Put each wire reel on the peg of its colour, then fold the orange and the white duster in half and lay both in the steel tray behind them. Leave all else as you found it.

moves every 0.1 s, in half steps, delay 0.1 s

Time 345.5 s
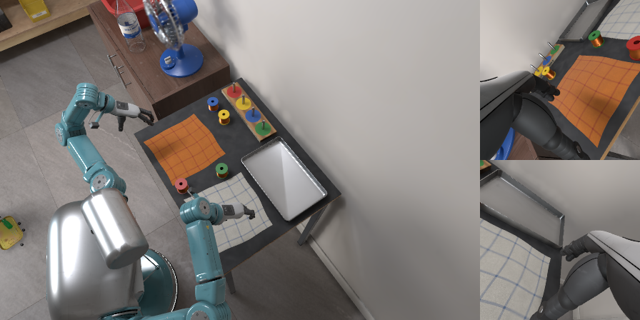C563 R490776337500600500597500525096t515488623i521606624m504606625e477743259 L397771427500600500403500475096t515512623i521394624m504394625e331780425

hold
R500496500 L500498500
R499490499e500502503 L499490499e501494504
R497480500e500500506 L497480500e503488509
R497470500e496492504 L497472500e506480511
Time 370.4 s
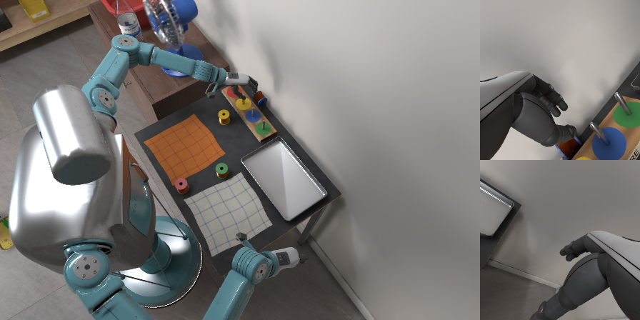C563 R528759297500600500597500525096t515488623i521606624m504606625e462720232 L505778468539592495409537481027t515474625i521432625m504432625e395724475

L481500510 B500503490
L486500508501498501500 B500502492
L489500506500498500500 B500501494
L494500503500498500500
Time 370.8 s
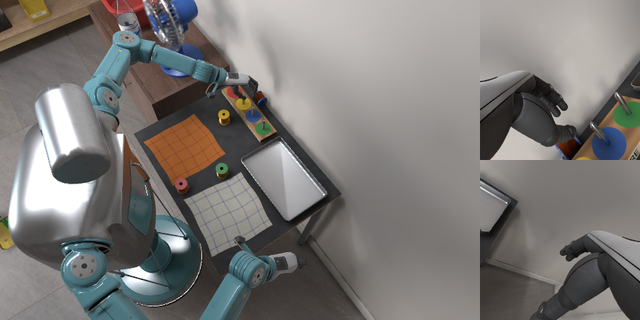C563 R526759294500600500597500522096t515488623i521606624m504606625e459720231 L505778467538592495409537481027t515474625i521432625m504432625e396722476

hold
L500500500
hold
hold
L501500501506508500500t500503500i500497500m500497500
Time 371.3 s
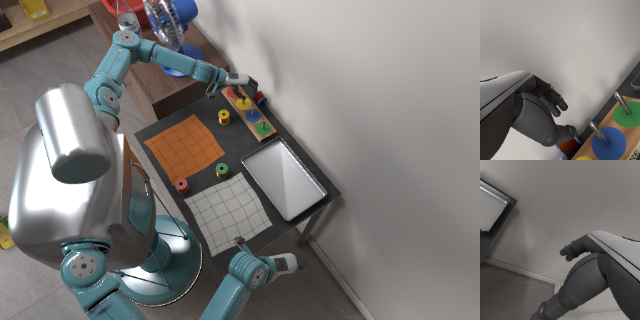C563 R526759294500600500598500522096t515488623i521606624m504606625e458720230 L505778467538592495409537481027t515474625i521432625m504432625e396721477

L503500503511516500500t500509500i500491500m500491500
L504502507516520502500t500514500i500486500m500486500
L506502509516522502500t500517500i500484500m500484500
L507502510517524503500t500516500i500485500m500485500
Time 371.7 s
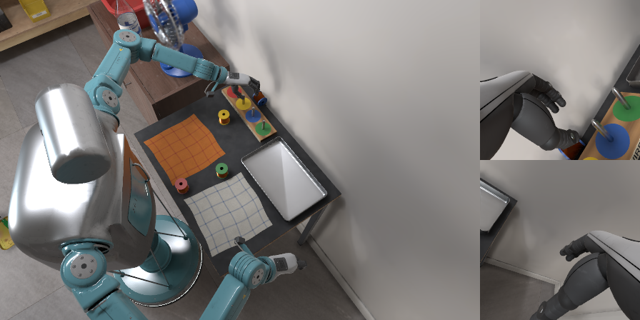C563 R526759294500600500598500522096t515488623i521606624m504606625e458720230 L505778468537593499407537494049t515485625i521421625m504421626e396720477

L508502511520524503500
L510502513521526502500
L510504516521528502500
L513504519521530502500
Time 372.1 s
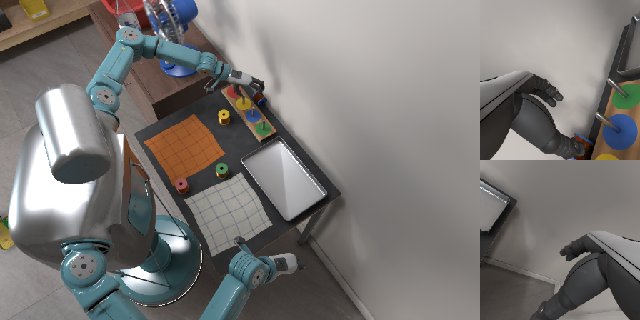C563 R526759294500600500598500522096t515488623i521606624m504606625e458720230 L507779471536593505408535517074t515498625i522409625m504409626e400718477

L513504519523532503500
L513504519524532502500
L514508520523532500500
L514512520523532500500
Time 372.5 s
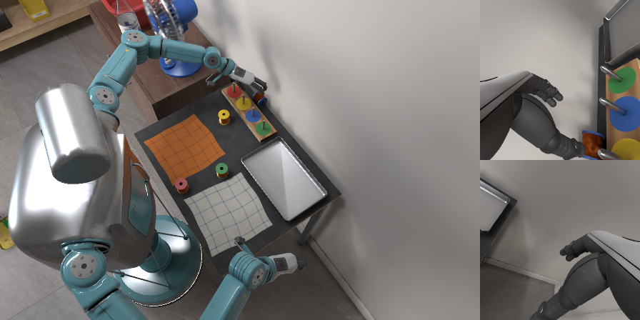C563 R526759294500600500598500522096t515488623i521606624m504606625e458720230 L510780476537592512414529542074t515498625i522409625m504409626e404720476

L513514519524530502500
L511516517524530502500
L508516514523530503500
L507516513521528502500
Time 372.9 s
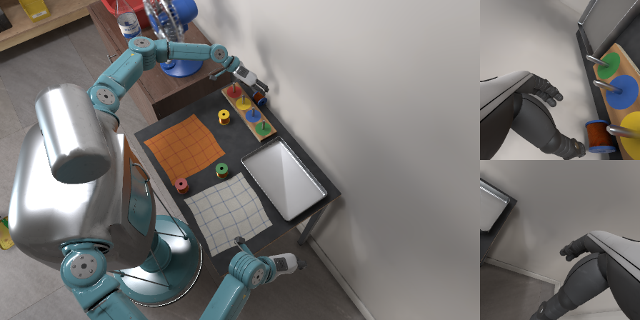C563 R526759294500600500598500522096t515488623i521606624m504606625e458720230 L512783480540590518426519564074t515498625i522409625m504409626e409725473

L507514510521526502500
L504516507520524503500
L503514506518524502500
L503512506516522502500
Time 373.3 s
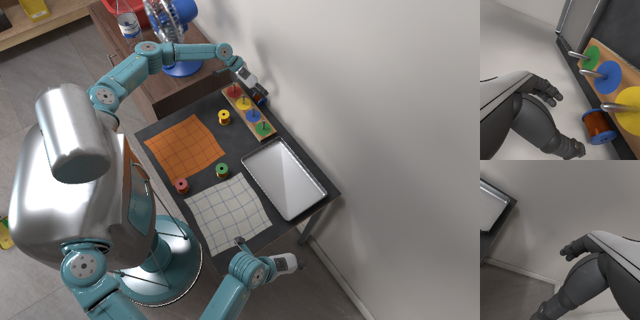C563 R526759294500600500598500522096t515488623i521606624m504606625e458720230 L514785482542588523438509578074t515498625i522409625m504409626e415728471

L504508504513518502500
L503506503510512502500
L501506501
hold
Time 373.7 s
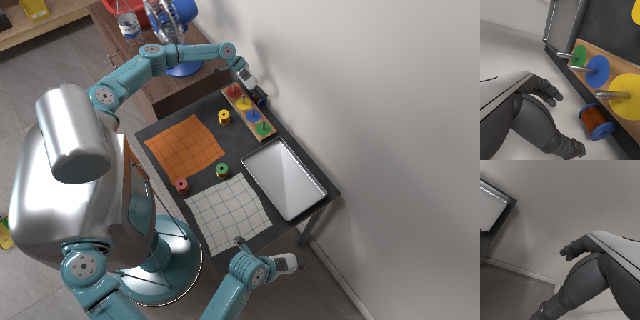C563 R526759294500600500598500522096t515488623i521606624m504606625e458720230 L514787483544586526449501586074t515498625i522409625m504409626e419729469

hold
hold
L503516503t500496500i500506500m500505500e510502496
L508534506
L510550507i500506500m500505500
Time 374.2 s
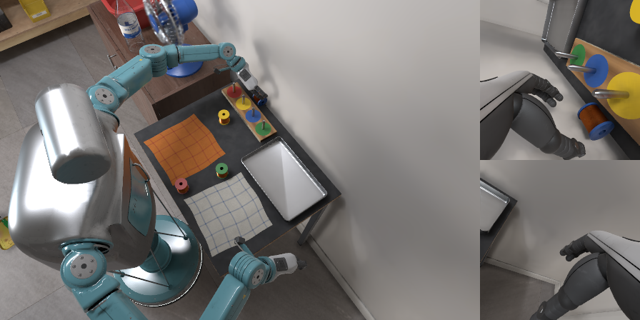C563 R526759294500600500598500522096t515488623i521606624m504606625e458720230 L515789483544586526449500586072t515497625i521410625m504410626e420730469

L508556506t500497500m500504500
L507550504t500496500
L504538501
L501524501t500499500i500502500m500501500
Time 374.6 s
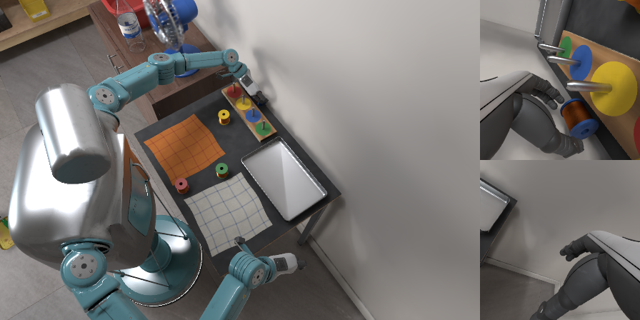C563 R526759294500600500598500522096t515488623i521606624m504606625e458720230 L516800484544586526449500586062t515493625i521416625m504416626e426735463

L501514501t500493500i499506500m500503499
Lt500499500i500501500m500501500
Li500498500m500499500
hold
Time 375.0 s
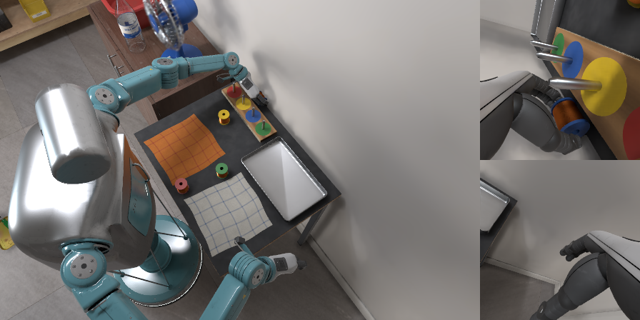C563 R526759294500600500598500522096t515488623i521606624m504606625e458720230 L517803484544586526449500586054t515488625i521420625m504418625e429737461

hold
Lt500498500i500503500m500503500
Lt500492500i500509500m500509500
Lt500488500i500512500m500512500
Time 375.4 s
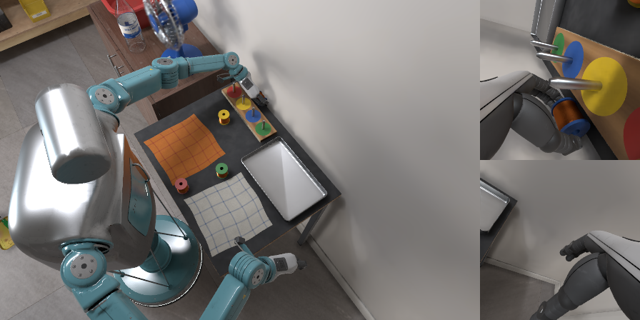C563 R526759294500600500598500522096t515488623i521606624m504606625e458720230 L517803484544586526449500586056t515489625i521419625m504418625e429737461

Lt500489500i500511500m500512500
Lt500500499i500501500m500500499
Lt500491498i500504499m500501498
Lt501481496i499510498m501504498
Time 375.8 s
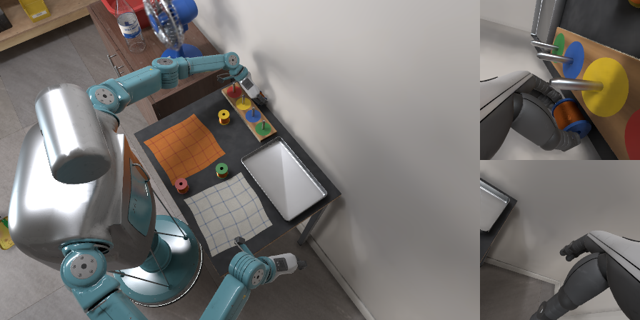C563 R526759294500600500598500522096t515488623i521606624m504606625e458720230 L517803484544586526449500586045t515485625i521425626m504424626e429737461

Lt502476495i499515497m501508498
Lt502478495
Lt501477495i500517496m500510498
hold
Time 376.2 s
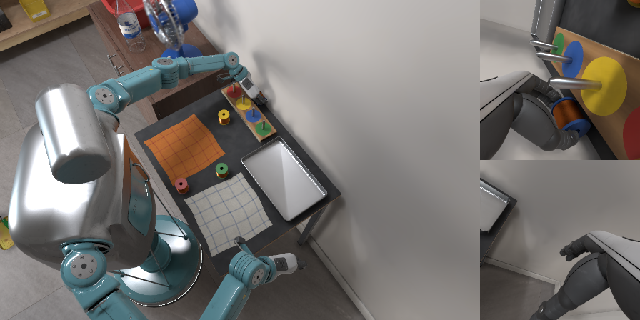C563 R526759294500600500598500522096t515488623i521606624m504606625e458720230 L517803485544586526449500586042t516482624i521425625m505424625e429737461

hold
hold
L499480499
L496458499
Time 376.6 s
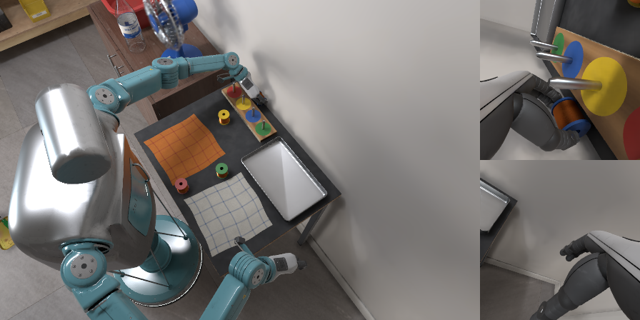C563 R526759294500600500598500522096t515488623i521606624m504606625e458720230 L517803484544586526449500586042t515482624i521426625m504425625e429737461

L490430496
L486412489
L482408473e447450543
L479420453497500503500e454448536
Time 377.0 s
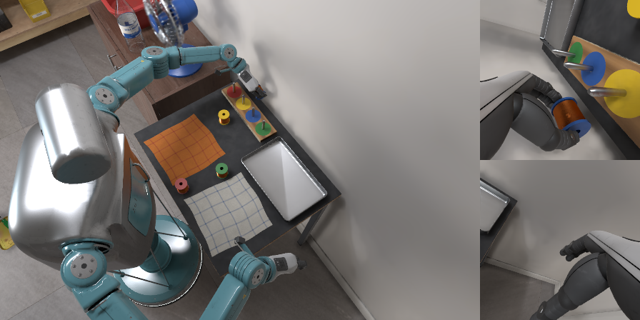C563 R526759294500600500598500522096t515488623i521606624m504606625e458720230 L515790483544586526449500586042t515482624i521426625m504425625e420731468

L475450429493500510500
L473476412490500515500
L473492404487500518500
L473498404486498520500
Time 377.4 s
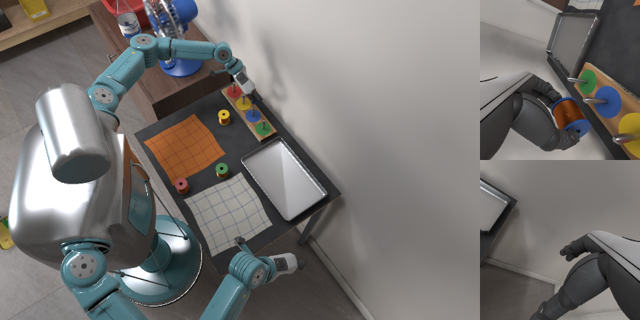C563 R526759294500600500598500522096t515488623i521606624m504606625e458720230 L509779467537590522449500586042t515482624i521426625m504425625e412722473

L471504405486498522500
L471510408484498524500
L466526416484498524500
L460544427486498522500
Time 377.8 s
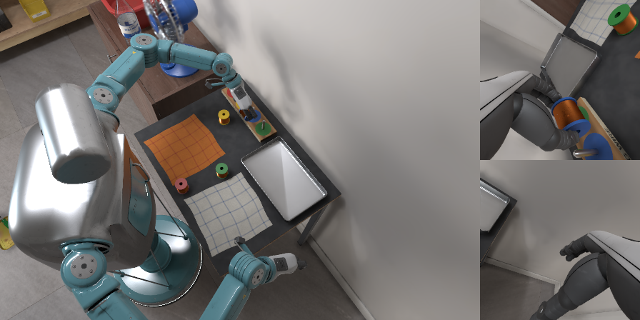C563 R526759294500600500598500522096t515488623i521606624m504606625e458720230 L503780449524596514448500585042t515482624i521426625m504425625e412722474

L458560446486498522500
L459568461487498521500e507518493
L469556477487498518500
L479538484490498515500
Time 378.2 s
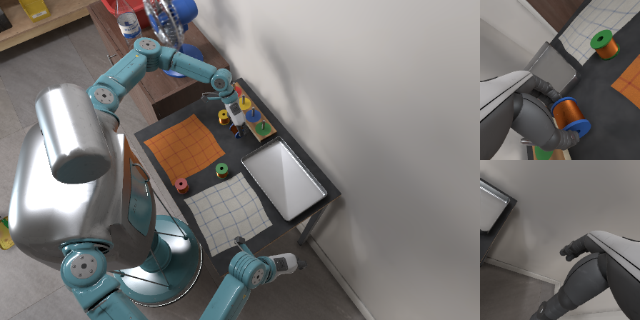C563 R526759294500600500598500522096t515488623i521606624m504606625e458720230 L493794436505600504446500584042t515482624i521426625m504425625e413726472

L490520493
hold
L500498500
hold
L500498500
L500508500499500501500
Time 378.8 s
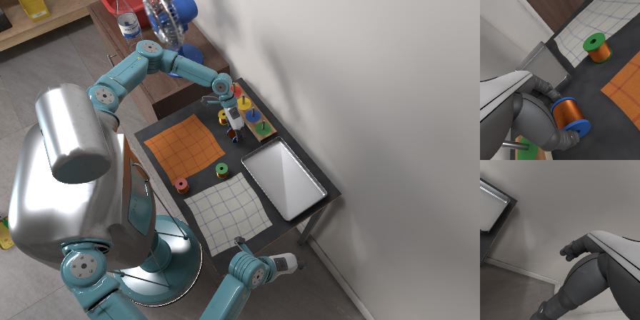C563 R526759294500600500598500522096t515488623i521606624m504606625e458720230 L491798434500600500445500584042t515482624i521426625m504425625e414728471

L500518500
L500522500500500500500
L500518500
L499512501t502476495i499515497
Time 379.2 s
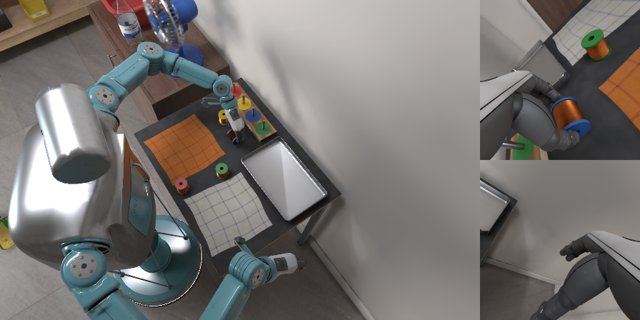C563 R526759294500600500598500522096t515488623i521606624m504606625e458720230 L491801434500600500445500584042t515482624i521426625m504425625e415729471

L500506500
L500502500
hold
hold
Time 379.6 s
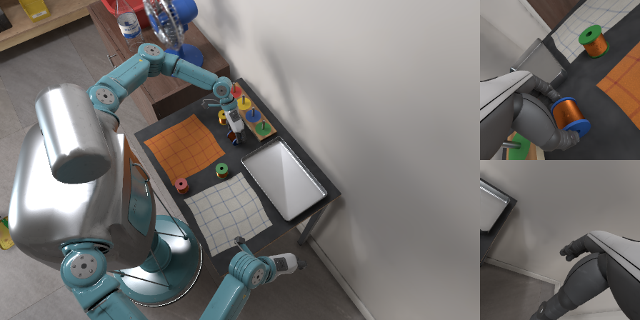C563 R526759294500600500598500522096t515488623i521606624m504606625e458720230 L491803434500600500445500584042t515482624i521426625m504425625e415730470

L500502500t501488498i500508499m500505499
L500500500t499500500i500501500m500501500
Lt500501500i500499500m500499500
Lt500501500i500499500m500498500
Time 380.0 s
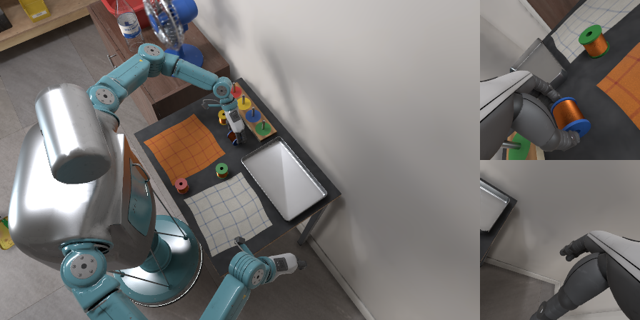C563 R526759294500600500598500522096t515488623i521606624m504606625e458720230 L491803434500600500445500584044t515484624i521425626m504424625e415730470

Lt500501500i500498500m500498500
Lt500503500i500498500m500498500
Lt500508500i500491500m500492500
Lt500512500i500484499m500487500
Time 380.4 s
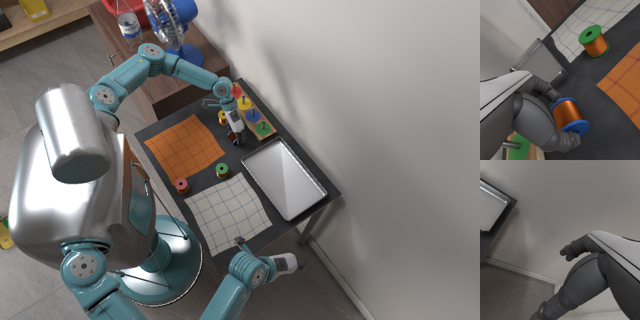C563 R526759294500600500598500522096t515488623i521606624m504606625e458720230 L491803434500600500445500584048t515485624i521422626m504421625e415730470

Li500488500m500490500
Lt500505500i500495500
hold
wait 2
L500498500
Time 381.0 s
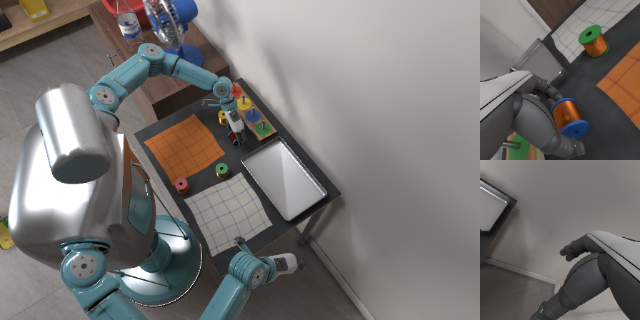C563 R526759294500600500598500522096t515488623i521606624m504606625e458720230 L491803435500600500445500584072t515497624i521409626m504410625e415730470

L500484500
L500466500
L500458500497496500500
L499462501493488501500
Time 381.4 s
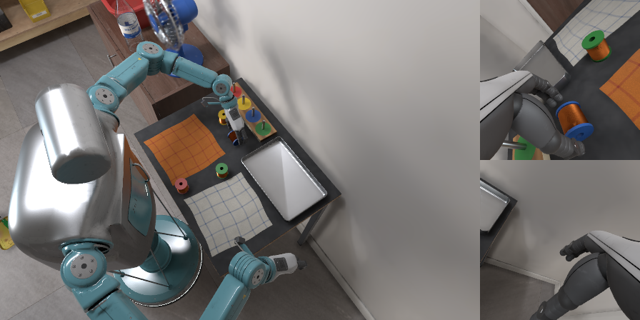C563 R526759294500600500598500522096t515488623i521606624m504606625e458720230 L491799434500600500445500584072t515497624i521409626m504410625e415729471

L500470503489480503500
L501480504484472504500
L500488503482468504500
L500496503482466504500
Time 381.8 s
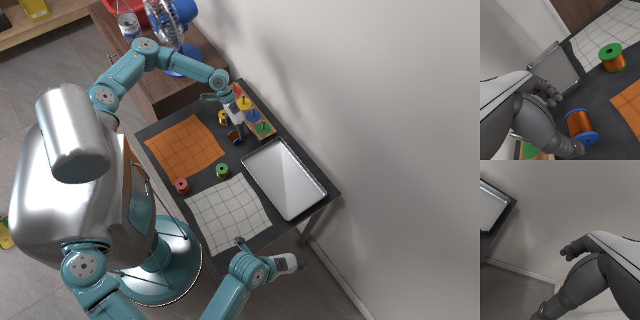C563 R526759294500600500598500522096t515488623i521606624m504606625e458720230 L491793435499600491432506573072t515497624i521409626m504410625e411726473

L500498503483466503500
L500498503483466503500
L499498501482468504500
L499498504482468504500
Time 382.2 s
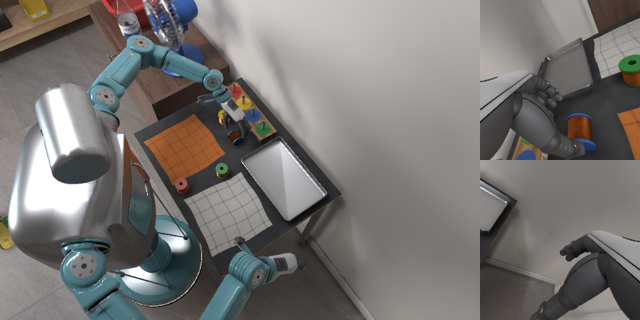C563 R526759294500600500598500522096t515488623i521606624m504606625e458720230 L491792435500597478416512553072t515497624i521409626m504410625e407725474

L500498503483468503500
L499498501483468503500
L499496501482466504500
L499496501482466504500
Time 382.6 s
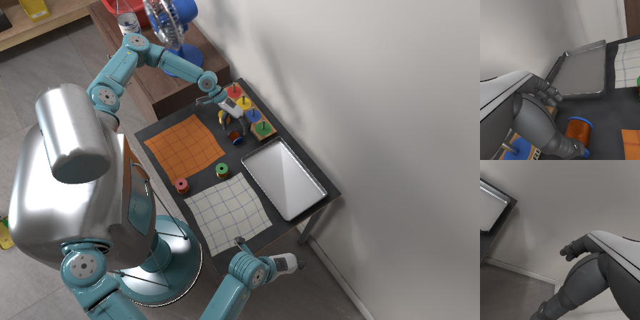C563 R526759294500600500598500522096t515488623i521606624m504606625e458720230 L491791435505594465406515529072t515497624i521409626m504410625e403723475

L497498503484468504500
L497498503484468504500
L497498503482466504500
L499498501482466504500
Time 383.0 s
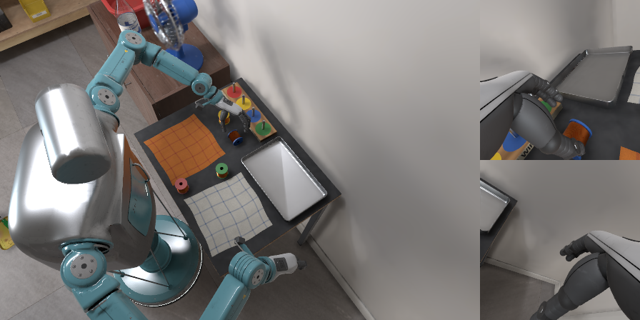C563 R526759294500600500598500522096t515488623i521606624m504606625e458720230 L491791435511589456401514503072t515497624i521409626m504410625e400721476

L499498501483468503500
L497500500483470503500
L496502499482468504500
L497506500483466505500
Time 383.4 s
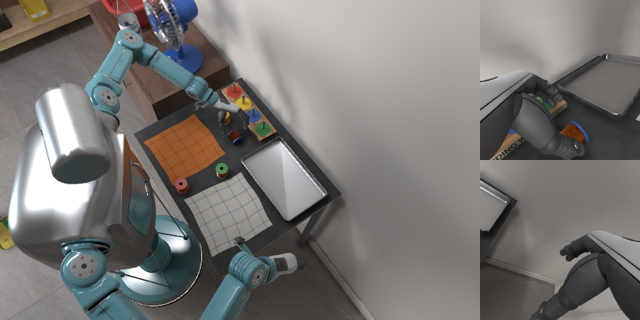C563 R526759294500600500598500522096t515488623i521606624m504606625e458720230 L491790435519584449402512482072t515497624i521409626m504410625e397721477

L499508501482466504500
L499508501482466504500
L499506501483468503500
L499506501487474501500
